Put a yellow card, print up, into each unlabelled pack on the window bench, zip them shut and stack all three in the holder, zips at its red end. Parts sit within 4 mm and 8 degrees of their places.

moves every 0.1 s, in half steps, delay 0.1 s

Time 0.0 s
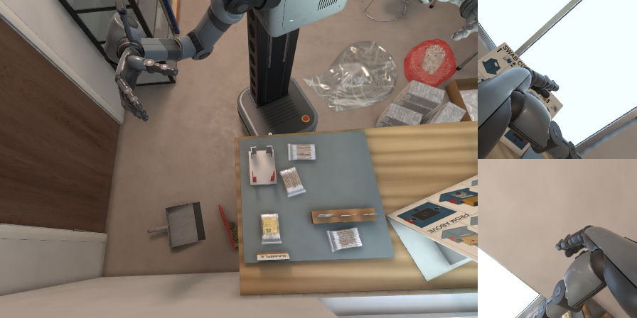C569 R445611339584505447447493416096t517487622i529606624m506607625r482607621e449677436 L619605350434499425425503566096t517513622i529394624m506393625r482393621e653660469

hold
B502500496
B507500485
B513500468
R498502498 L499502494 B519499452
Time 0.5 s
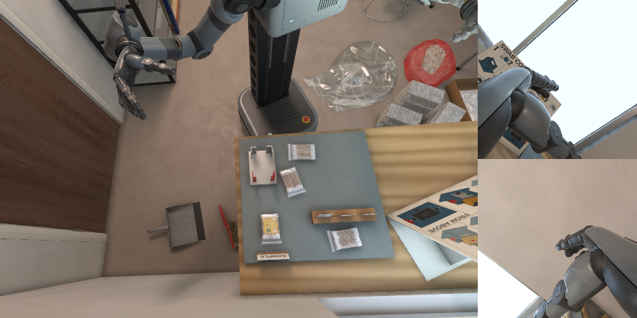C569 R441611340582505443444492418096t517487622i529606624m506607625r482607621e449677437 L616605345431498427427503569096t517513622i529394624m506393625r482393621e655660462

B524499441
B528498434
R498500500 L498500498 B530498429
B531498427
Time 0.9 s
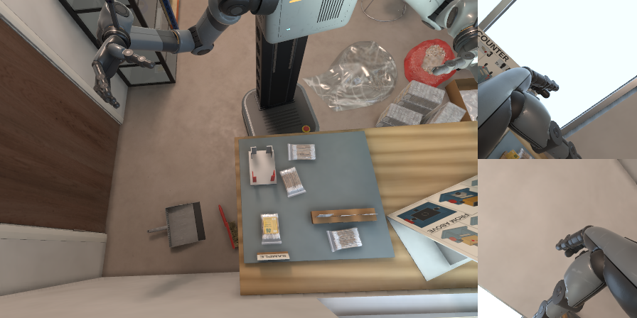C569 R426611348572505430431493428096t517487622i529606624m506607625r482607621e450677441 L599605323420499440440503580096t517513622i529394623m506393625r482393621e657661438

L498500500 B530498430
B528498435
B525498443
B520499456
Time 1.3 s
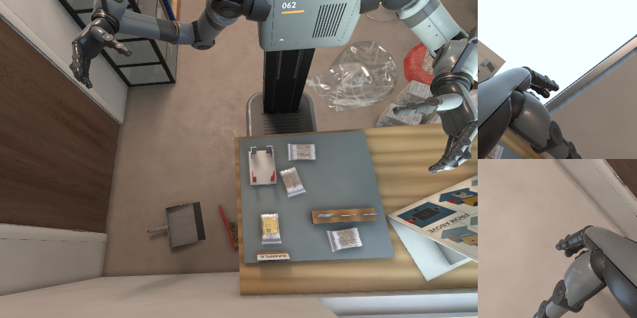C569 R409611361556506417417493444096t517487622i529606624m506607625r482607621e452677447 L573606301410499457457503590096t517513622i529394623m506393625r482393621e653661400

R502498500 B513499470
L503498505 B506500485
R504498501 L505498505
L505498505
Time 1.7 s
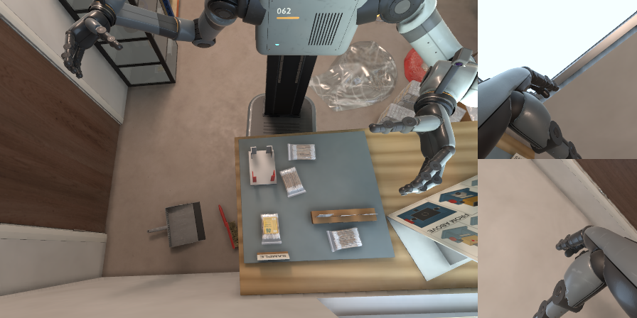C569 R403611366549506413413493451096t517487622i529606624m506607625r482607621e453677450 L562606294406499465465503593096t517513622i529394623m506393625r482393621e649661383

hold
hold
hold
R500500502
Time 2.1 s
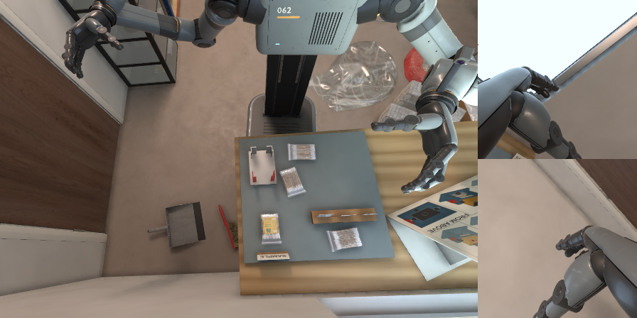C569 R404611366549505413413493450096t517487622i529606623m506607625r482607621e453677450 L563605294407499464464503593096t517513622i529394623m506393625r482393621e649660384

hold
hold
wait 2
Rr500498500
Rr502475501
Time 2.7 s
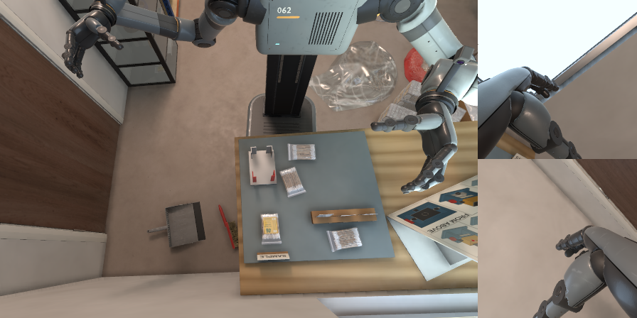C569 R404611366549505413413493451096t517487622i529606624m506607625r482607621e453677450 L563605294407499464464503593096t517513622i529394623m506393625r482393621e649660383

Rr505446485
Rr504442459
Rr502463447
Rr500487466
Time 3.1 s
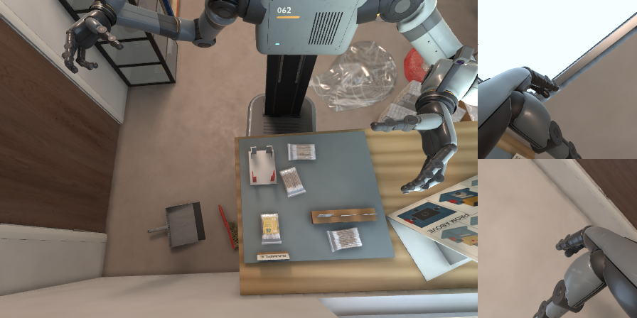C569 R404611366549505413413493451096t517487622i529606623m506607625r487545593e453677450 L562605294407499464464503593096t517513622i529394623m506393625r482393621e649660383

Rr500498488
Rr500500495
R505502497t500503501i500497501m500497500 L500502498t500497501i500503501m500503500r500503500
R528510483502496500500t500508502i499492501m500491500 L501508494500500498500t500492502i499508501m500509500r501509500
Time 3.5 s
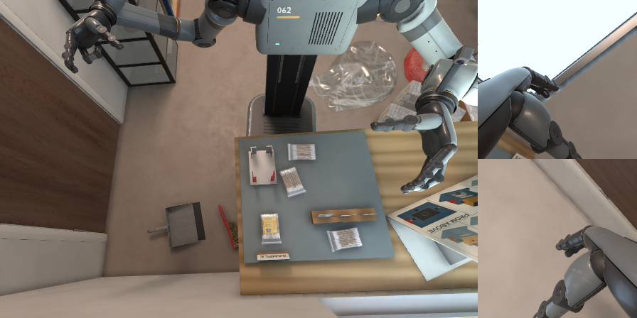C569 R404611366549505413413493451096t517487622i529606623m506607625r487540570e453677450 L562605294407499464464503593096t517513622i529394623m506393625r482393621e649660383

R551520465506492503500t500512502i499489501m500488500 L504516491503500494500t500489501i499511501m500512500r501512500
R573530449509488506500t500510501i499488500m500488500 L507526485504502489500t500489501i499512500m500512500r501512500
R586536441511486506500t500511500i499489500m500488500 L506532479505502485500t500497500i500501500m500499500r500505500
R591536438511484506500t500509500i499489500m500488500 L507538475508502481500t500491501i500504501m500502500r500504500
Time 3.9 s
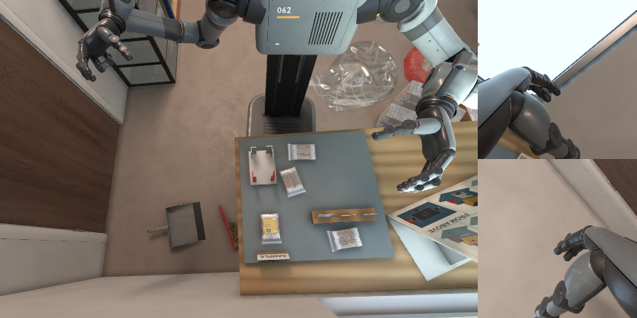C569 R416616358555511417417493445076t517500624i528592625m506593625r487540567e458679450 L563610292406505465465503594077t517500624i528408625m506406625r483407621e651657383

R589536437513482508500t500510500i499488500m500488500 L507542473508504477500t500497500i500503500m500504500
R589538437514478511500t500510500i499489500m500488500 L508544471509504473500t500495500m500503500
R589538437514478511500t500509500i499488500m500488500 L508542471509504471500t500490500i500506500m500504500
R591536438514476513500t500509500i499489500m500489500 L507544473512504470500t500502500i500499500m500501500
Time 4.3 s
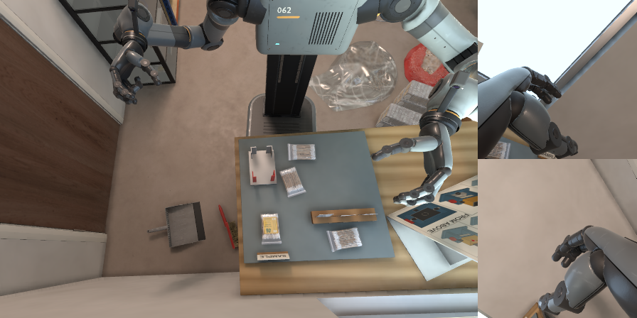C569 R436625345564522427426493433049t517512624i526577625m506578625r487540567e458680448 L565619286408523468468503595069t517495624i527411625m506408625r483409621e655650381

R591536436516476513500t500509500i499494500m500495500 L507544473510504467500t500496500i500503500m500504500
R589536435515476515500t500510500i500497500m500496500e456494463 L508542471511506465500t500505499i500497499m500501500
R589536435514474515500t500503499i500496499m500496499 L506542471511506465500m500499500
R589536435513474517500t500501500i500499500m500498500 L505542472511504465500m500499500
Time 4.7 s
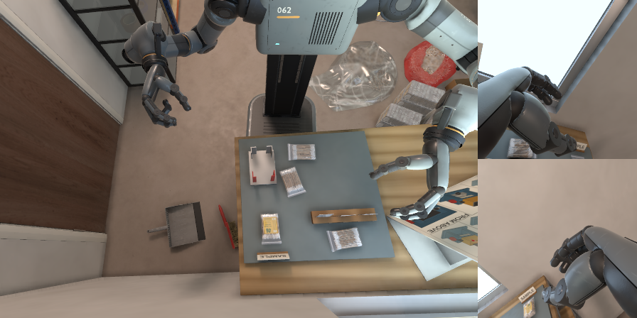C569 R453632333572534440438494422032t517522624i526569625m506570625r487540567e451679444 L566628281414544474472502596064t517492624i527412625m506411625r483409621e656644376

R589536435513474519500t500503499i500499500m500499500 L505542472511504465500t500502500i500499500m500499500
R589536435513474519500t500510498i500497499m500497499r500500498 L505540474509504463500
R590536433513474519500t500502500i500501500m500501500r500501500e456484408 L505542474509506463500
R592536434511474518500r500500501e468486398 L505542474509506465500
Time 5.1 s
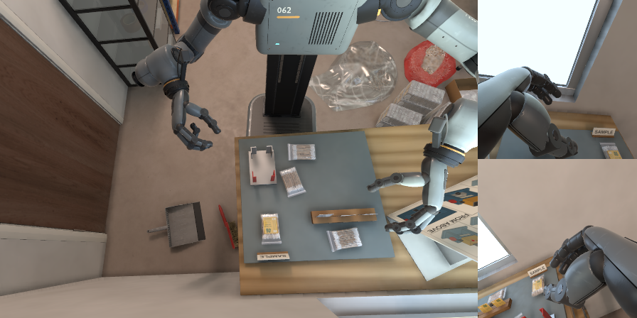C569 R476642318577550461457496410021t517528623i525566624m506566624r487540566e438675425 L568639274430569482477502597071t517497624i528409624m506410625r483409621e653637367

R592536434508474520500m500502501r500500501e477484396 L503544474509504465500
R592536434508476520500e487482394 L503544474509504465500
R592536434507476520500e500482392 L503544474507504465500
R592538434507478518500e514484395 L502546476506504467500
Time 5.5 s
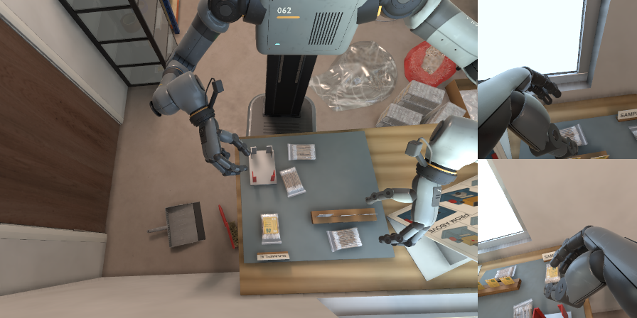C569 R493649307576562478474497404026t517526624i525568625m506568625r487540567e435673408 L569648270447584489480501598071t517497624i528409624m506410625r483409621e649635360

R594538434505480517500e525486397 L502548476506504469500
R594536434503480517500e537486401 L502548476506504471500
R591536436503480517500e546484407 L502548478505504474500
R593536436501484514500e555482413 L501544484504504478500
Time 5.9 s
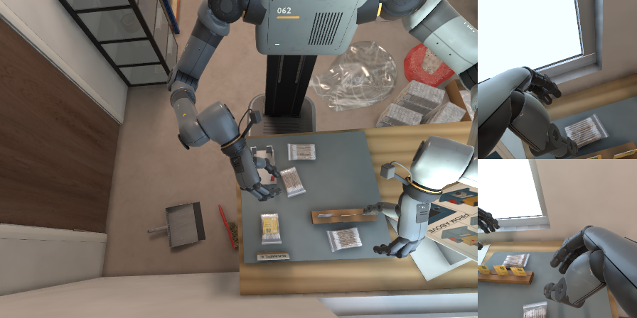C569 R513658293569572492490499400026t517526624i525568625m506568625r487540567e441670386 L570659264468595494484500599071t517497624i528409624m506410625r483409621e643634353

R591536438502486513500e558482421 L500540488503504482500
R577530445500488510500e555484437 L501532492500502488500
R561524459499492506500 L501524496500500492500
R533512478499498504500 L500512498
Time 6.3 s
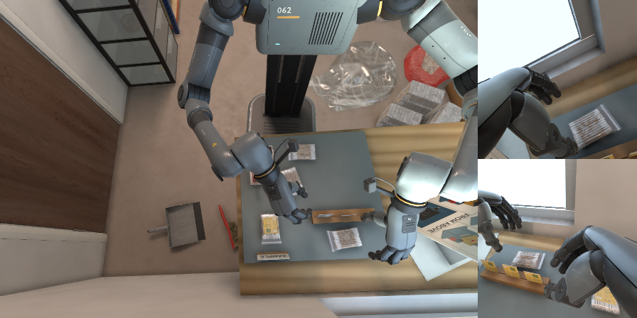C569 R534666280562578502503500400026t517526624i525568625m506568625r487540567e454666368 L571669261482598497486500599071t517497624i528409624m506410625r483409621e639634350

hold
hold
hold
R498500498
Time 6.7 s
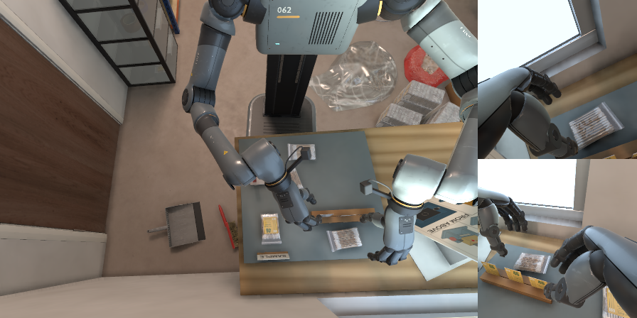C569 R536667278561579502503500400026t517526624i525568625m506568625r487540567e455665366 L571670261483598497486500599071t517497624i528409624m506410625r483409621e639635350

Li500502500m500501500
R500500500 L490510500m500501500r500504500
L474524497t500494500i500504500m500502500
L460536495t500498500m500503500r500502500
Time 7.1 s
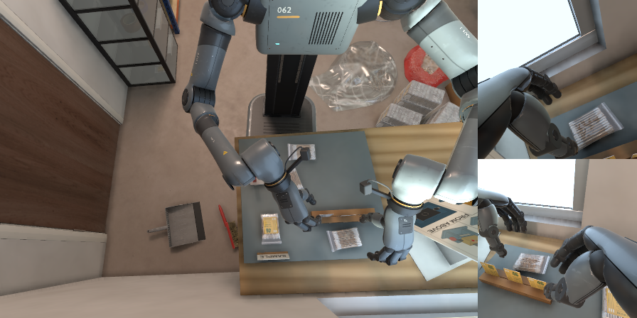C569 R536667278561579502503500400026t517526624i525568625m506568625r487540567e455665366 L570671261483598497486500599070t517497624i527411624m506410625r484410621e638635349

L453546491t500497500i500503500m500502500r500501500
L459550492t500490500i499507500m500504500r500501500
L474548497t500497500i500502500m500501500
L488544500t500501500i500498500
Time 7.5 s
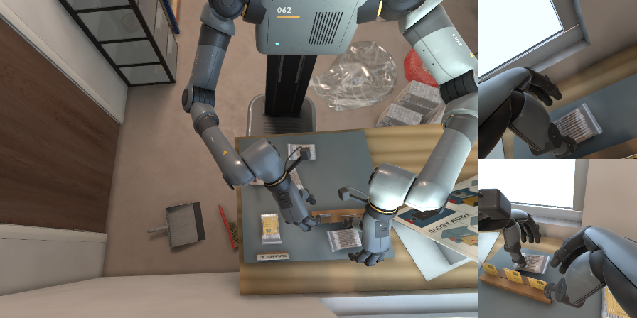C569 R536667278561579502503500400026t517526624i525568625m506568625r487540567e455665367 L561680259483598498486500599060t517491624i527416624m506413625r484413621e632639346

L498540502
L502528500t500503500
L502512500
hold
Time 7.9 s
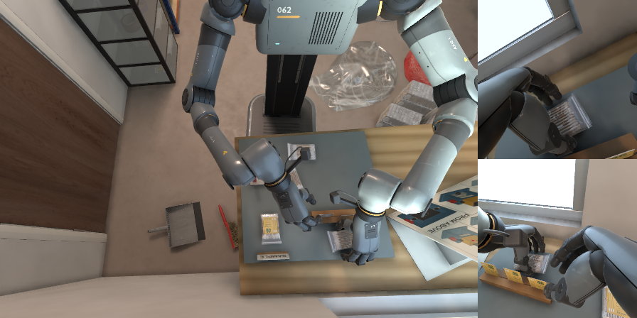C569 R536667278561579502503500400026t517526624i525568625m506568625r487540567e455665367 L560688259483598497486500599061t517492624i527414624m506414625r484413621e630642346

hold
L500500500
hold
hold
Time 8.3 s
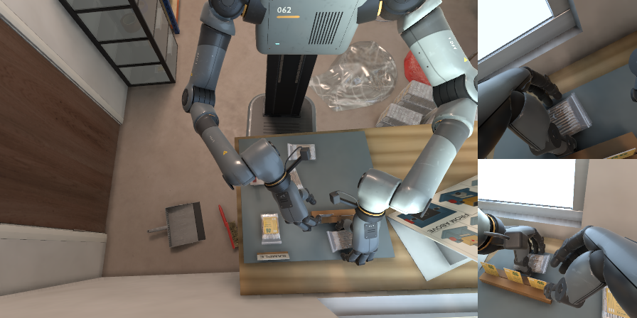C569 R536667278561579502503500400026t517526624i525568625m506568625r487540567e455665366 L560689259483598497486500599062t517492624i527414624m506414625r484413621e630642346

hold
hold
hold
hold
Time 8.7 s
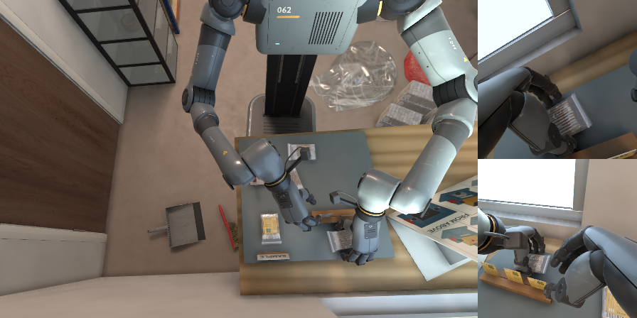C569 R536667278561579502503500400026t517526624i525568625m506568625r487540567e455665366 L560689259483598497486500599062t517492624i527414624m506414625r484413621e630642346

hold
hold
hold
hold
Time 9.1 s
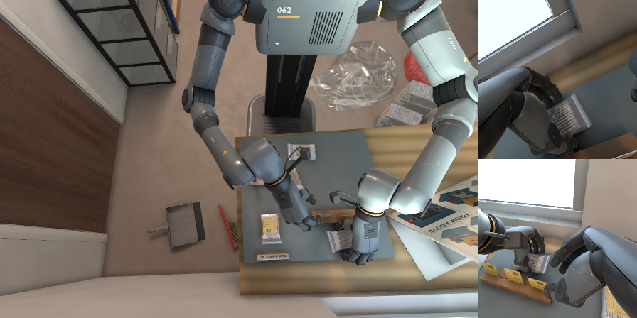C569 R536667278561579502503500400026t517526624i525568625m506568625r487540567e455665366 L560689259483598497486500599062t517492624i527414624m506414625r484413621e630642346

R494504501 Lt500499500i500502500m500501500r500501500
R490508500 L500502500t500496500i499506500m500505500r500505500
R490512500
R492512500 Lt500496500i499505500m500505500r500505500
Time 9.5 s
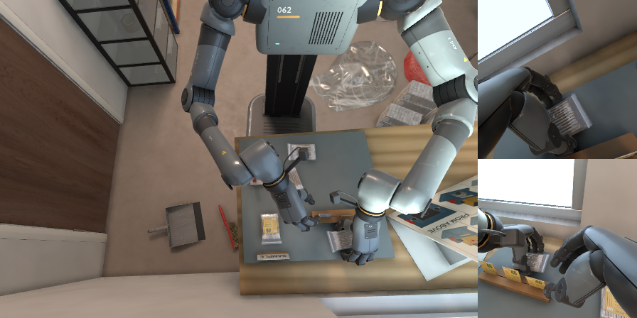C569 R535668278561579502503500400026t517526624i525568625m506568625r487540567e454666368 L560689259483598497486500599057t517490624i527418624m506416625r484416621e630642346

R496508501 Lt500496500i500505500m500505500r500505500
R498504500 Li500505500m500505500r500505500
Lt500501500i500499500m500505500r500505500
R500500500 L500498502i500499500m500505500r500505500
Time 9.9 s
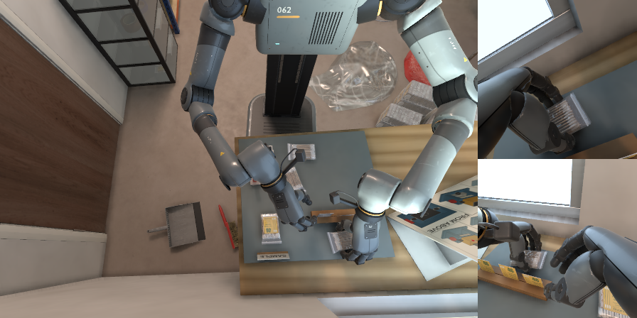C569 R534670278561579502503500400026t517526624i525568625m506568625r487540567e454666368 L560689259483598497486501599051t517488624i526421625m506419625r485422621e630642346

L500474502m500505500r500500499
L499442504500498502500m500505500r500499500e505486497
L505414519499494508500t500497500i500502500m500501500r500501500e521480506
L513404541499490514500t500489499i500505500m500502499r500501500e539476518
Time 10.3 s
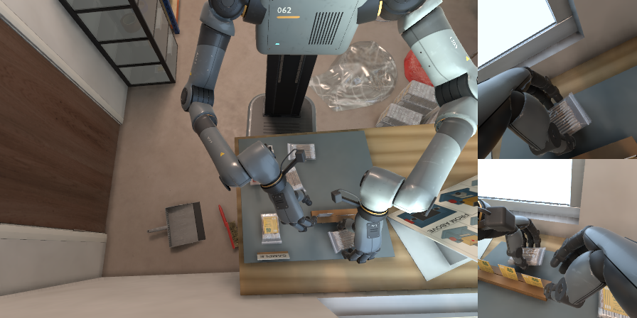C569 R534670278561579502503500400026t517526624i525568625m506568625r487540567e454666368 L560683259482598497485500599052t517490624i527420625m506424625r485423621e631640346

L519404561497490518500t501482498i499509499m500504499r500502500e551476530
L519416571497490518500t501481498i499510499m500506499r500502500
L516434566499492514500t501480497i499512498m500508498r500503500
L511454551500494510500
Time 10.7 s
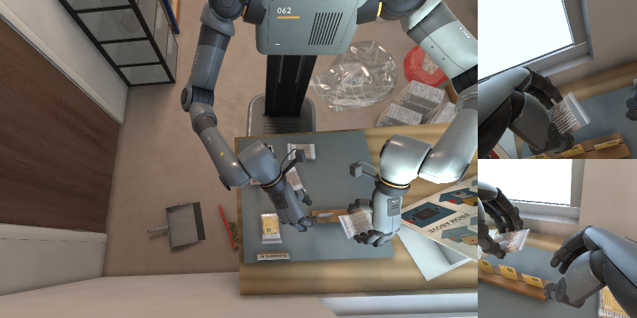C569 R534670278561579502503500400026t517526624i525568625m506568625r487540567e454666368 L563663271471596493478501598048t517487624i526422625m506423625r485424621e641635352

L505476527t502480497m500508498
L502492509r500503499
hold
hold
